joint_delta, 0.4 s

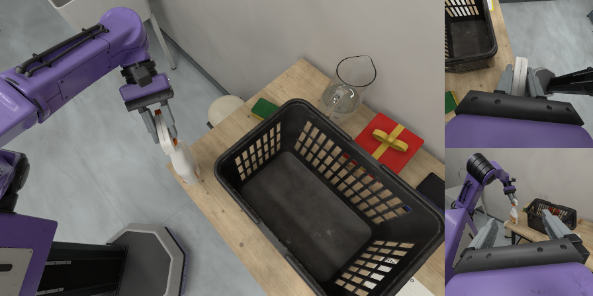R joints 139 82 92 129 137 55 -46, 327 -110 532, 26 94 -22, 95 -21 23, 94. L joints 145 -15 -62 110 117 -131 87, 422 359 312, 27 -65 -71, -92 -38 0, 28. Torso joints 816. Camera 624 129 813, -13 37 -92, 99 9 -11

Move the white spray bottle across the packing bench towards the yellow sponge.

R492509504509500497497500 L495501498504506495498481 T510
